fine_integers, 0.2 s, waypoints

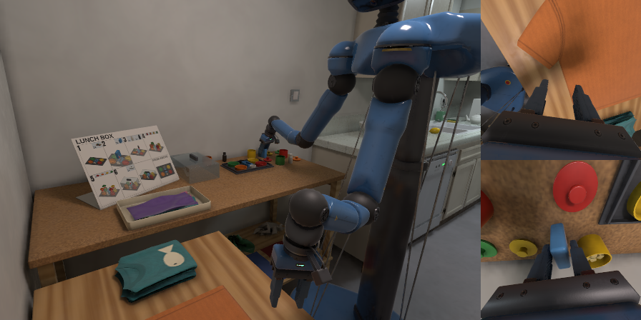R 359 -753 45, 26 -27 -93, 72 69 0, 35. L 404 529 49, 12 1 -99, 99 10 12, 47. Base. Camera 516 1019 516, -1 -96 -29, -100 0 2
35873,-75269,4470,10891,25568,-2106,3503,40386,52891,4940,20465,22684,1420,4701,0,0,0

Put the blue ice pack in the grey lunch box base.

35865,-75257,4480,10861,25565,-2113,3203,40383,52893,4934,20465,22685,1419,4701,0,-5,-1
